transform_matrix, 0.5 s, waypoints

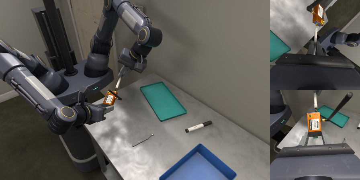R 506 -35 124, -30 80 -51, 90 42 13, 44. L 456 90 203, -42 -33 -84, -55 -64 53, 8. Camera 984 -245 643, -60 47 -65, 62 78 -2
right matrix: -0.319 0.898 -0.304 0.506 0.419 0.421 0.804 -0.035 0.850 0.129 -0.511 0.124; gripper: 0.044
left matrix: 0.716 -0.554 -0.424 0.456 -0.692 -0.644 -0.328 0.090 -0.091 0.528 -0.844 0.203; gripper: 0.008

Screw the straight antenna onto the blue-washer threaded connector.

right matrix: -0.320 0.896 -0.308 0.506 0.417 0.425 0.803 -0.036 0.851 0.129 -0.510 0.124; gripper: 0.035
left matrix: 0.722 -0.547 -0.424 0.461 -0.685 -0.652 -0.325 0.083 -0.099 0.525 -0.846 0.197; gripper: 0.005
